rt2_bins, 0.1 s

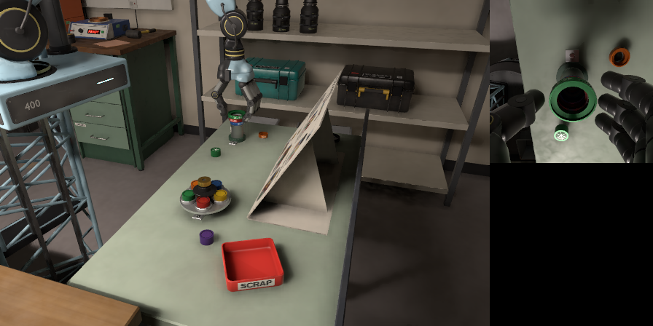R 357 501 102, 0 -1 -100, 99 14 0, 67, tips 0 -46 176, 30 44 178, 0 45 178, -30 44 178. Camera 960 -489 553, -44 76 -49, 87 50 -1

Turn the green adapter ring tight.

0 128 128 128 128 129 170 143 128 128 128 128 128 128 128 128 128 128 128 128
